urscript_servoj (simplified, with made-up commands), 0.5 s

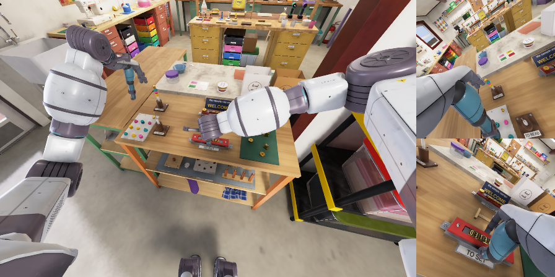R joints 108 24 -119 113 -140 76 -63, 634 19 879, 0 1 -100, 98 -20 0, 22, tips 21 30 153, 23 88 154, 9 56 78. L joints 57 38 -10 103 38 -96 16, 763 381 1098, 0 0 -100, -100 0 0, 119, tips 21 13 152, 30 -130 154, 6 -130 154. Torso joints 512. Base. Camera 168 4 1477, 62 4 -79, 6 -100 0
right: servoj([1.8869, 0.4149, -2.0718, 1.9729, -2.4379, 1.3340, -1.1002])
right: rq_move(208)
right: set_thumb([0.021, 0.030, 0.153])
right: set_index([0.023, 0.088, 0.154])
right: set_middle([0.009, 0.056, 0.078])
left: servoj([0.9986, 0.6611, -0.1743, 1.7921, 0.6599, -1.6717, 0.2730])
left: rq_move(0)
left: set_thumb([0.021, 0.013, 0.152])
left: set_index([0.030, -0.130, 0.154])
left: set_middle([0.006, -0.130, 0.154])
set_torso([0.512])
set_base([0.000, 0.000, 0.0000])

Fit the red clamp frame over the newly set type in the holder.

right: servoj([1.8790, 0.4118, -2.0748, 1.9665, -2.4458, 1.3311, -1.0975])
right: rq_move(239)
right: set_thumb([0.022, 0.033, 0.153])
right: set_index([0.023, 0.083, 0.154])
right: set_middle([0.008, 0.055, 0.079])
set_base([0.000, 0.000, 0.0001])
